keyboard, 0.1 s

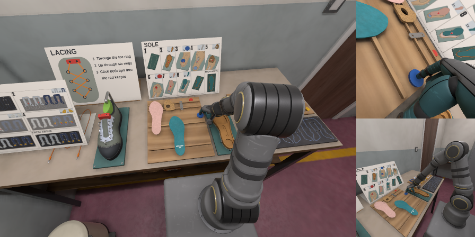R 139 621 453, 3 100 -6, -45 7 89, 55, tips 13 -6 104, 13 86 105, 5 37 62. Base. Camera 647, 0 80 59, 100 0 0

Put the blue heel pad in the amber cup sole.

> a2 w1 x1
